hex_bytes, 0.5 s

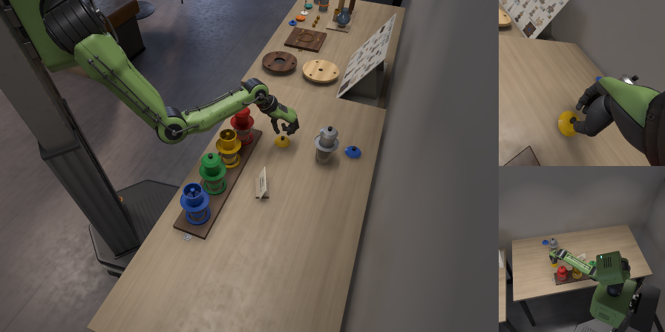R 122 835 858, 0 100 0, 100 0 6, 23, tips 15 28 124, 24 65 125, 6 66 126, -10 41 66. Base. Camera 900, 0 77 64, 100 0 0

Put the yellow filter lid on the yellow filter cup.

7FE7FF9528048037B7D9280082580D8007BF8008007B3800800800800800800800
